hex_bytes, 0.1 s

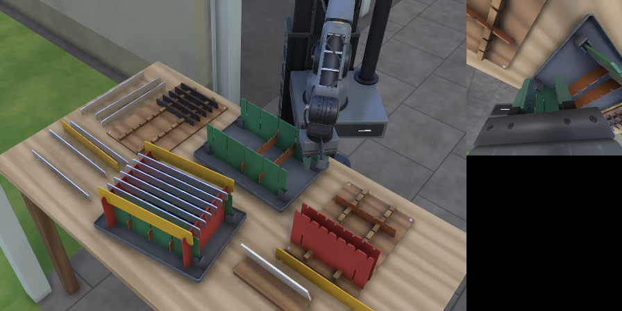R 232 1024 990, 0 100 1, -99 0 -14, 36. Base. Camera 1952, 0 71 70, 100 0 0

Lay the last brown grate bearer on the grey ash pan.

89B78B82080980B7159EB800800800
